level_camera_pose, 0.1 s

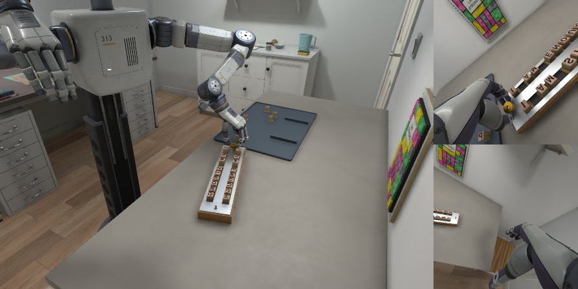R -311 172 512, 0 100 0, 73 0 -69, 96, tips 15 -12 123, 21 106 124, 4 106 125, -13 107 122, -28 104 102. L 67 519 900, 0 100 0, -92 0 38, 24, tips 15 -28 124, 24 -67 125, 6 -66 125, -10 -40 63, -21 -39 58. Base. Camera 1434, 0 50 86, 100 -1 0
R422543378500600500573500431096t500500500i500500500m500500500r500500500l500500500 L517630475500600500408500538024t500500500i500500500m500500500r500500500l500500500 B500500500

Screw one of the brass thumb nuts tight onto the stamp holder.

L517630475500600500400500500029t500503500i500498500m500498500
